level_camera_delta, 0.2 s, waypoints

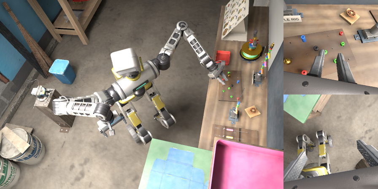R -340 1034 452, 0 100 0, -83 0 -56, 110. L 327 1290 849, 57 69 -44, -62 0 -79, 27. Base. Camera 1388, -16 84 52, 98 19 0

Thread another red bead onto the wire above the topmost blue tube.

R500500500 L504528526502503502500 B500500500
